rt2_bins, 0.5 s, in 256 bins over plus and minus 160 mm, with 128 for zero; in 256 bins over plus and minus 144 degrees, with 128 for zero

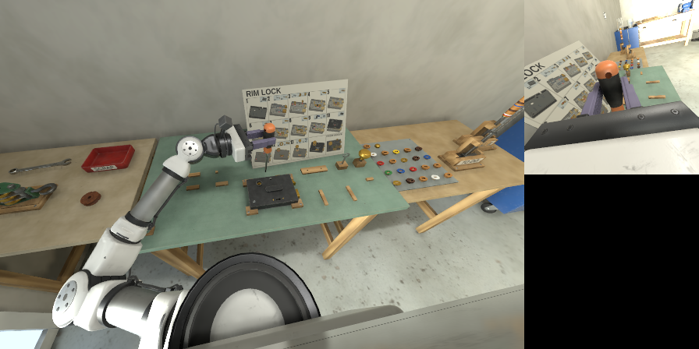R 662 -106 218, 22 -97 -10, -98 -22 -1, 33. Base. Head -10 50. Camera 246 -13 549, 63 -11 -77, -17 -99 0

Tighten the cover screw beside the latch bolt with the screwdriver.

0 126 126 123 127 128 129 255 128 128 128 128 128
